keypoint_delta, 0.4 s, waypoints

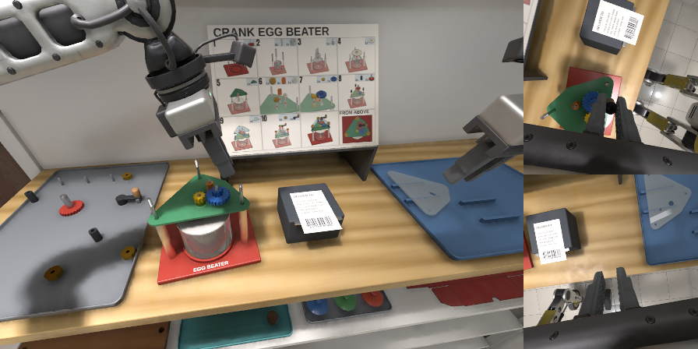R 290 191 256, -7 94 33, 98 0 20, 18. L -57 197 286, 29 95 5, 21 -1 -98, 14. Base. Camera 419, 0 60 80, 100 0 0

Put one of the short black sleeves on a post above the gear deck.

R500500500500500500500500500 L508513509500499515506498488 B500500500
